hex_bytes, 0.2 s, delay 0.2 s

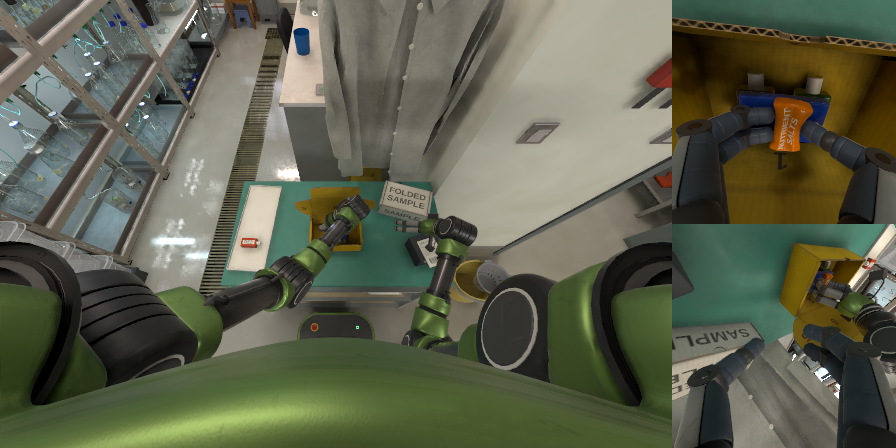R 253 761 381, -65 65 40, -76 -55 -34, 43, tips 0 -31 146, 12 29 147, -12 29 147. L -1 891 409, 0 100 5, -100 0 -2, 26, tips 0 25 130, 12 -18 131, -12 -18 132. Base. Head 0 63. Camera 931, 0 89 45, 100 0 0

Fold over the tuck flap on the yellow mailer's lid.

800800800800800800A71800800800800800800800800800800800800800800800B1580080080080080080080081380A800800800800800
